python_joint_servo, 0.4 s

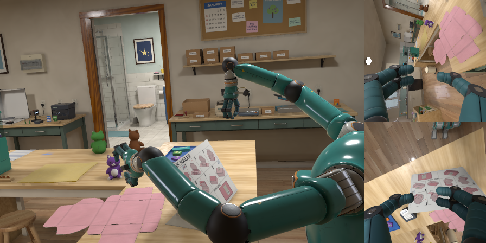R joints 121 59 -80 55 -73 113 115, 535 -290 405, 0 0 -100, 0 100 0, 39, tips 0 -29 129, 12 27 131, -12 27 131. L joints 67 80 -36 90 91 -35 7, 662 318 368, 85 -42 -32, -34 3 -94, 40, tips 0 29 129, 12 -28 131, -12 -28 131. Torso joints 478. Base. Camera -101 1129 732, 53 -83 -21, -85 -52 -8
right.servo_j([2.114, 1.037, -1.398, 0.962, -1.266, 1.979, 2.008])
right.gripper.move(0.039)
right.move_thumb(0.000, -0.029, 0.129)
right.move_index(0.012, 0.027, 0.131)
right.move_middle(-0.012, 0.027, 0.131)
left.servo_j([1.163, 1.388, -0.635, 1.578, 1.586, -0.619, 0.129])
left.gripper.move(0.040)
left.move_thumb(0.000, 0.029, 0.129)
left.move_index(0.012, -0.028, 0.131)
left.move_middle(-0.012, -0.028, 0.131)
torso.move(0.478)
base.move(0.000, 0.000, 0.000)

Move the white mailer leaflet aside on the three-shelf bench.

right.servo_j([2.120, 1.039, -1.397, 0.964, -1.266, 1.981, 2.010])
right.move_index(0.012, 0.028, 0.131)
right.move_middle(-0.012, 0.028, 0.131)
left.servo_j([1.219, 1.355, -0.618, 1.442, 1.825, -1.029, 0.379])
left.move_thumb(0.000, 0.030, 0.129)
left.move_index(0.012, -0.028, 0.130)
left.move_middle(-0.012, -0.028, 0.130)
torso.move(0.477)
